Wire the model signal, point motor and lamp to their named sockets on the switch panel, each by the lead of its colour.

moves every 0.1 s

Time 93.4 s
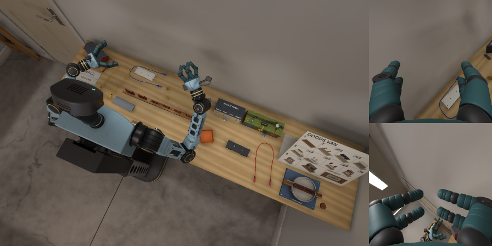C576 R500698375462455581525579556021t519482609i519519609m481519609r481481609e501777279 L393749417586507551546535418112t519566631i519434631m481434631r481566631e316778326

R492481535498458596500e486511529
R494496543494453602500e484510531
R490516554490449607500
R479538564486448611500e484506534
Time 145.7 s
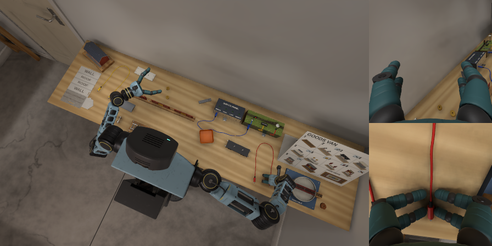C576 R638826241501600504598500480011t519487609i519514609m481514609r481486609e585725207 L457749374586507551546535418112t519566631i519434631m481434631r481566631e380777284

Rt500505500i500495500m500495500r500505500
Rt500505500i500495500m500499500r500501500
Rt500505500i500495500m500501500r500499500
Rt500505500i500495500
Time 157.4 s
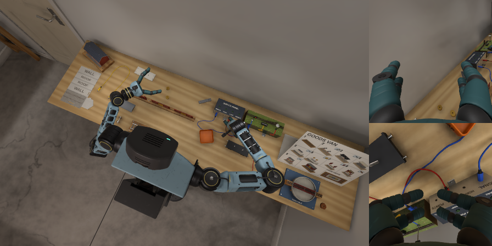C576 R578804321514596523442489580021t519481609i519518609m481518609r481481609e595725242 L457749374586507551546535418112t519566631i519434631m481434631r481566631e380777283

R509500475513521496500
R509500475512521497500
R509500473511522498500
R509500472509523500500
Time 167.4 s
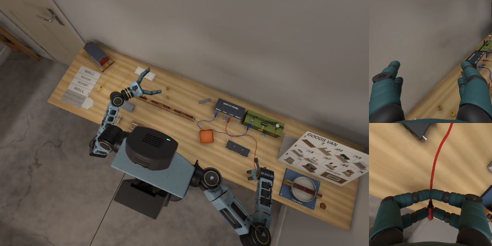C576 R611808251515599505597484520000t519495608i519506609m481510608r481490608e570716190 L457749374586507551546535418112t519566631i519434631m481434631r481566631e381777283

R505487514497477493500
R505489515497477492500
R506493516496477491500
R507496516496477490500e507501506
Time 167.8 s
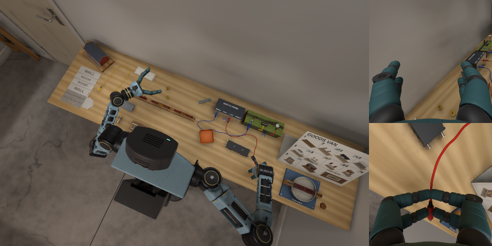C576 R613804256523597506584477549000t519495608i519506609m481510608r481490608e572715191 L457749374586507551546535418112t519566631i519434631m481434631r481566631e381777283

R507498517496477489500e507503506
R508500517496478489500
R508500517496478489500
R509501517495478489500
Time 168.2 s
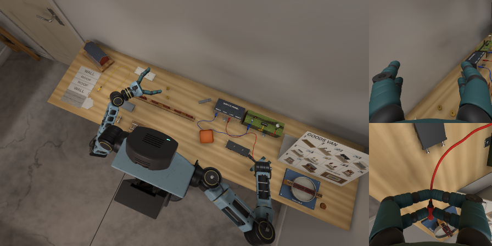C576 R615804261531595508568471567000t519495608i519506609m481510608r481490608e575715194 L457749374586507551546535418112t519566631i519434631m481434631r481566631e380777284

R509501517495478489500
R509501517494478490500
R509501518494477492500
R509501518493477493500
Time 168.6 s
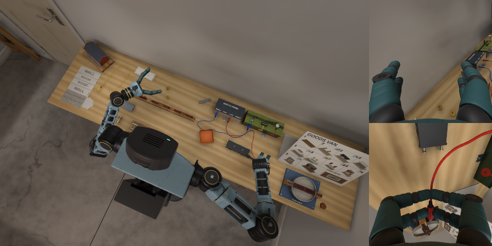C576 R619804268540591512542470585000t519495608i519506609m481510608r481490608e579715198 L457749374586507551546535418112t519566631i519434631m481434631r481566631e380777284

R510501518492477494500
R510500518491477495500
R511500517491477496500
R510500517491477498500
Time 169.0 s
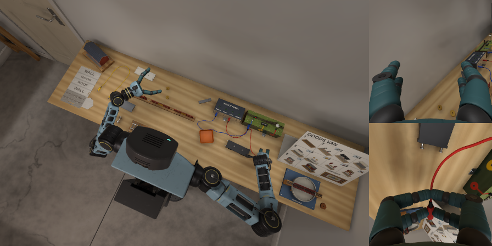C576 R623805274542590515516477596000t519496608i519506609m481510608r481490608e582716203 L457749374586507551546535418112t519566631i519434631m481434631r481566631e380777284

R510499517490477499500
R510499517490477501500
R510499516490478503500
R510499516490478505500
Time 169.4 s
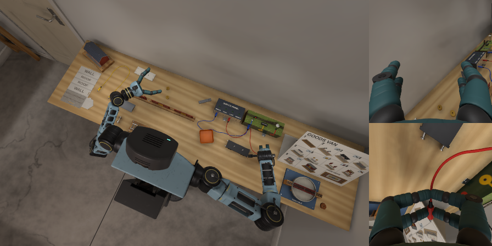C576 R626805279539591515494486599000t519496608i519506609m481510608r481490608e586717208 L457749374586507551546535418112t519566631i519434631m481434631r481566631e380777284

R510498516490478506500
R510498515489478506500
R510497516490478506500
R509498515490478507500
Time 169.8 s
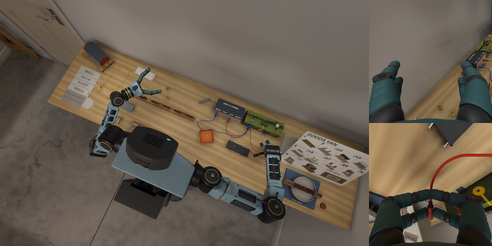C576 R630805285528595512467498594000t519496608i519506609m481510608r481490608e589719214 L457749374586507551546535418112t519566631i519434631m481434631r481566631e380777284

R510499515491477507500
R510500515491477507500
R510503514492477506500
R509506513492477505500
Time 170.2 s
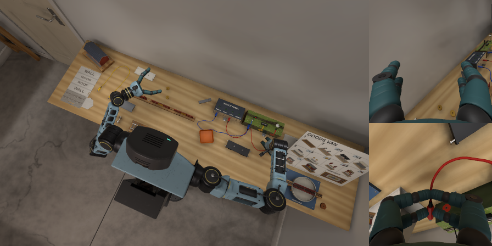C576 R633805290517598507444504582000t519496608i519506609m481510608r481490608e592722222 L457749374586507551546535418112t519566631i519434631m481434631r481566631e380777284

R509510512493477504500
R509512512494476504500
R510513511494476505500
R509513511494477506500e505508533
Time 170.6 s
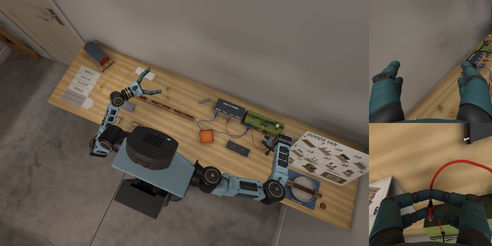C576 R636809294511599504426506567000t519496608i519506609m481510608r481490608e594726231 L457749374586507551546535418112t519566631i519434631m481434631r481566631e380777283

R508515510494478507500
R508516509494480507500
R506518507495484506500
R503519506496489505500
